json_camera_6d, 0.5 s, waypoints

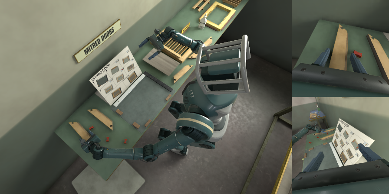R -5 -308 1119, -79 60 12, -55 -78 29, 110. L -403 265 1099, -62 -28 74, 69 -65 33, 65. Base. Camera 1131, 1 -44 -90
{"right": {"position": [-0.005, -0.308, 1.119], "rotation": [-0.271, -0.163, -0.949, -0.547, -0.785, 0.291], "gripper": 0.110}, "left": {"position": [-0.403, 0.265, 1.099], "rotation": [-0.384, -0.709, -0.592, 0.688, -0.647, 0.329], "gripper": 0.065}, "base": [0.000, 0.000, 0.000]}

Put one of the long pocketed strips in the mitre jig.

{"right": {"position": [-0.005, -0.308, 1.119], "rotation": [-0.270, -0.163, -0.949, -0.550, -0.783, 0.290], "gripper": 0.110}, "left": {"position": [-0.403, 0.265, 1.100], "rotation": [-0.385, -0.709, -0.592, 0.687, -0.648, 0.329], "gripper": 0.039}, "base": [0.000, 0.000, 0.000]}
